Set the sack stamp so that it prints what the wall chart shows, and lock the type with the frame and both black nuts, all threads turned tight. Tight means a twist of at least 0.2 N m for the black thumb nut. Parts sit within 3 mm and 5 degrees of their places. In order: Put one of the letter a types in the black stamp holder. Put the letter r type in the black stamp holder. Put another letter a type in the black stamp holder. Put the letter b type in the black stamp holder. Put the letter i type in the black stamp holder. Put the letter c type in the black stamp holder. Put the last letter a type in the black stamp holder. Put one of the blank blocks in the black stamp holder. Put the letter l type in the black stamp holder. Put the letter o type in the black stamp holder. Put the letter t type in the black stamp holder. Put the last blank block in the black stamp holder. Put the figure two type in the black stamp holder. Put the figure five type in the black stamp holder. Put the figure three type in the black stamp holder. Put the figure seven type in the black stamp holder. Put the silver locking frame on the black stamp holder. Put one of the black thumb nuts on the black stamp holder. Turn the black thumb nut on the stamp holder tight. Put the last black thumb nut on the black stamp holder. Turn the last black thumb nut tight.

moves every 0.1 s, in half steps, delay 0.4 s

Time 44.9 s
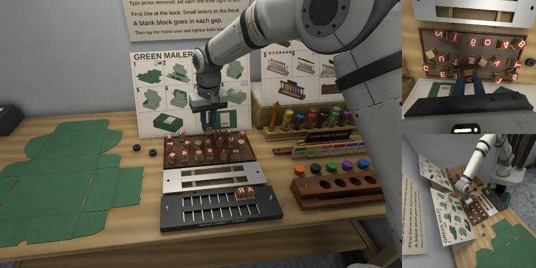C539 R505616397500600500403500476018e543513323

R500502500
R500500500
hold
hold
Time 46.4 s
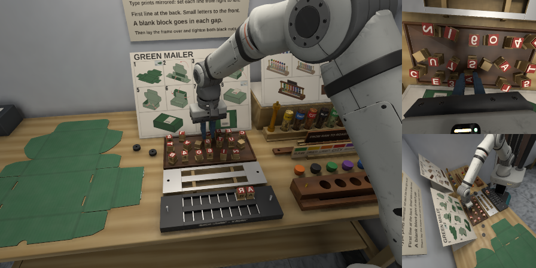C539 R505625397500600500403500475018e542516326

hold
hold
hold
R501500498500500500510
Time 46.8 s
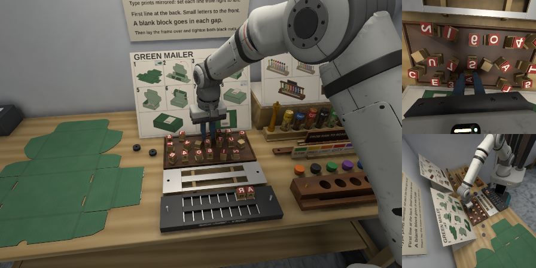C539 R505625397500600500403500475018e542516326

R501500498500500500509
hold
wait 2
R500490500
R500476500
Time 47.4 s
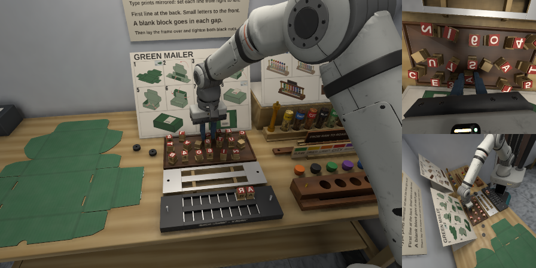C539 R506625397500600500403500475027e542516326

R501466498
R501464498
R500474500
R500488500
R500498500
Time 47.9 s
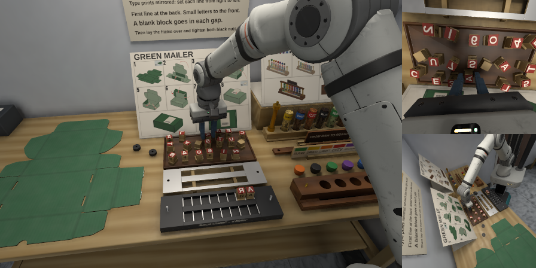C539 R506622397500600500403500475027e543514325

hold
hold
R500500500500502500500
hold
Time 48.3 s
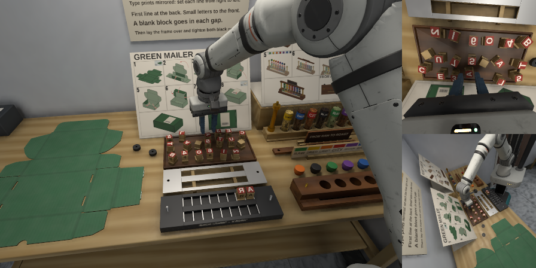C539 R506618397500600500403500475027e543513324

R499500502500502500500
R499500502500502500500
hold
hold
hold
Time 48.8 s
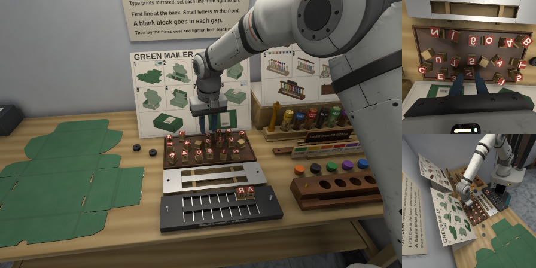C539 R505618397500600500403500477027e543513324

hold
R501520498
R503540499
R502542501
R500526500
R500512500
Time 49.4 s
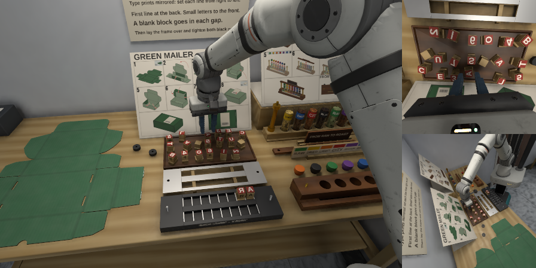C539 R505618397500600500403500477027e543514324

R500504500
hold
R501498498500502500473
hold
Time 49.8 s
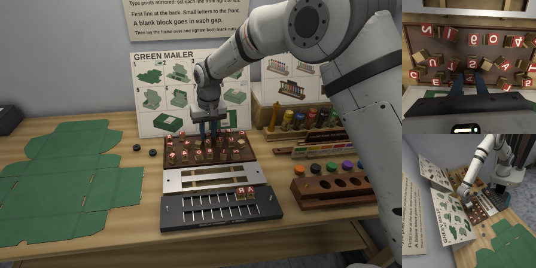C539 R506626397500600500403500477027e542516326

R500500500500500500500
hold
hold
hold
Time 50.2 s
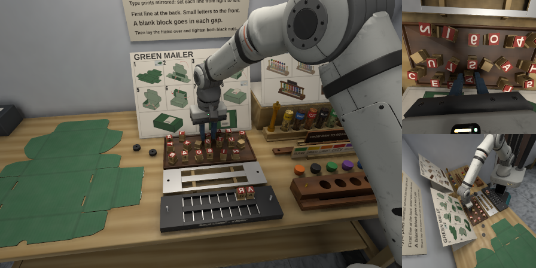C539 R506626397500600500402500478026e542516326

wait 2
R500488500
R500470500
R501448498
R501436496500498500500
R503444481499488502500
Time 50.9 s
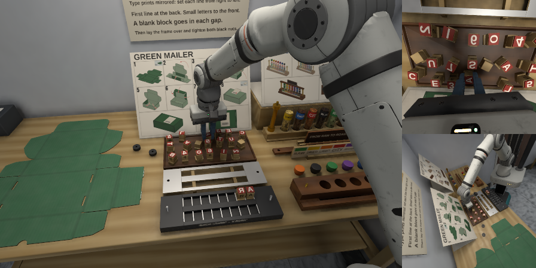C539 R506626397500600500403500478018e542516326

R510464461499474502500
R517484432496456502500
R522494406495438504500
R525500387494424506500
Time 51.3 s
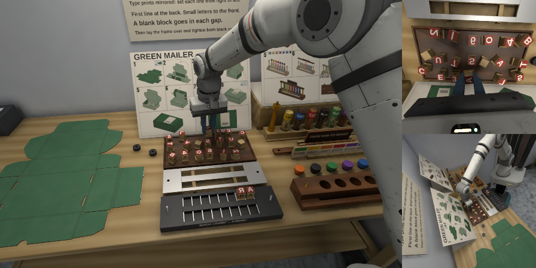C539 R506615396500600500403500476018e544511322

R528500376494414508500
R529500375494410508500
R529498375495410511500
R527500378495414511500
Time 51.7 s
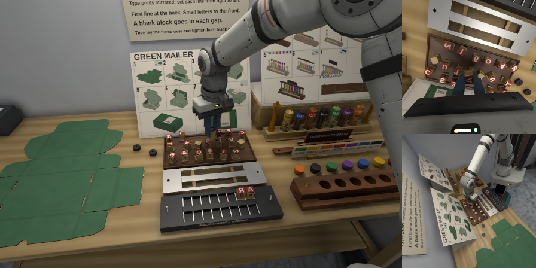C539 R509612380497600498418497443018e549501310

R525500387496422509500
R521502411497440508500
R515506438498458506500
R508522467499476504500
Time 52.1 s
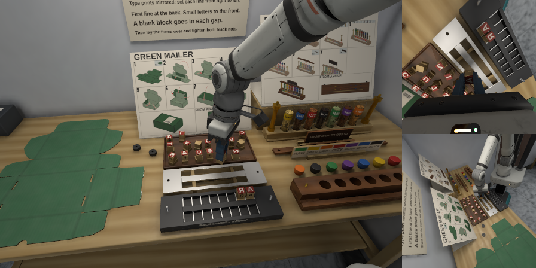C539 R515612354494599492469491405018e556492295

R502534487
R499532497
R500520500
R500510500500500500500
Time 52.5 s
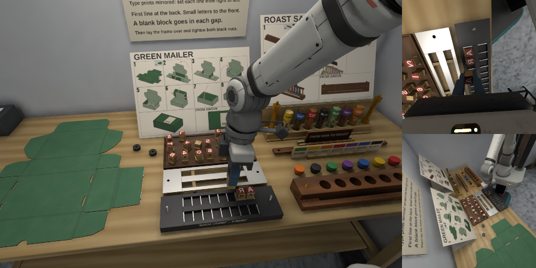C539 R519613337492599488508489401018e559488288

hold
R500500500
hold
hold
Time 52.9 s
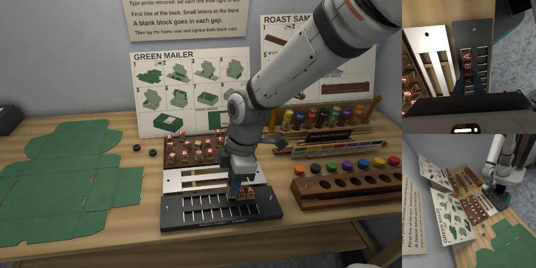C539 R519618337492599488510489401018e557490291

R500502500
R502506501
R502510501
R502510501
R502508501
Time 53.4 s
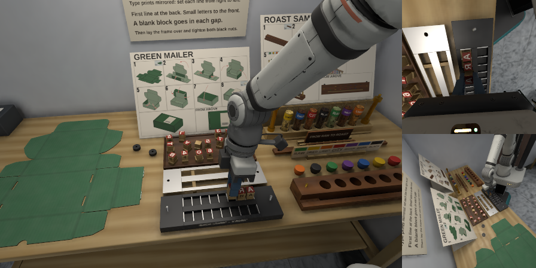C539 R519619337492599488510489401018e557490292

R502504504
R502502504503500499500
R502506501507500497500
R500506500509500494500
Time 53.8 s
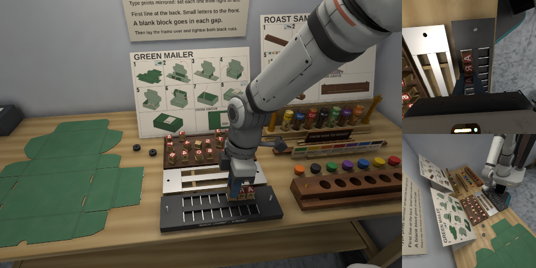C539 R519621337492599488510489401018e556491293

R500508500510500492500
R501510498512500493500
R499512497513500492500
R498510499510500492500
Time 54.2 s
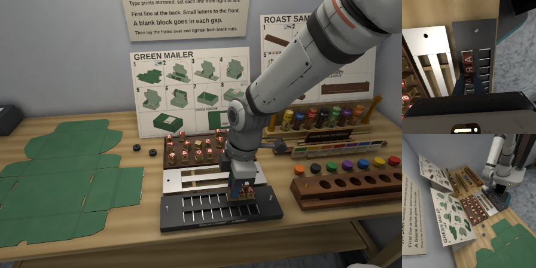C539 R520622337494599491510492401018e556490292

R498504499505500496500
R500502500
hold
hold
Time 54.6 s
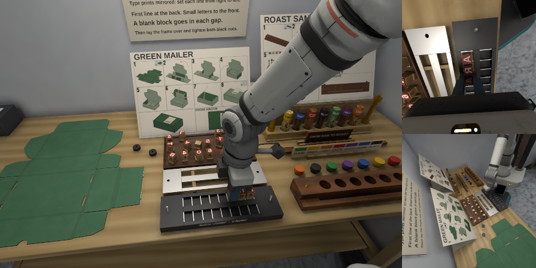C539 R519624336500600500510500400018e554490291

R500502500500500500510
R500502500500500500509
hold
hold
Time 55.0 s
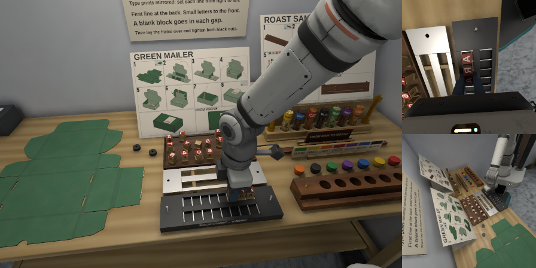C539 R519624336500600500510500401018e554490291

R500494500
R500480500
R499466502
R493458507500504500500
